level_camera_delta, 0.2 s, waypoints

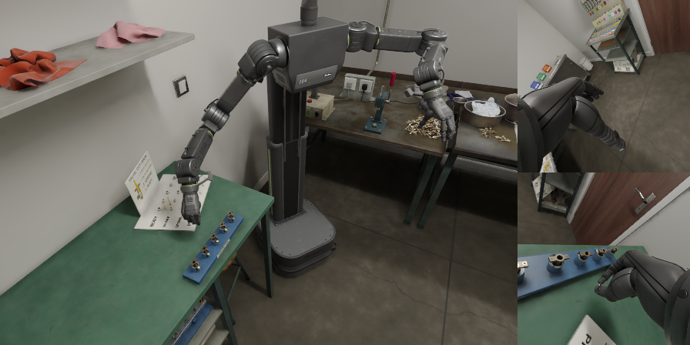R -271 790 693, 0 100 1, 10 1 -100, 0, tips 13 32 104, 13 48 105, 5 37 60, -8 34 53, -17 33 48. L 577 564 862, 0 100 0, -44 0 90, 81, tips 13 10 103, 18 -89 104, 3 -90 105, -11 -90 102, -24 -88 86. Base. Camera 880, -4 64 77, 100 6 0

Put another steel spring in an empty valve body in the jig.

R519494434499500500500t500501500i500500500m500500500r500500500l500500500 L500500500500500500500 B500500500
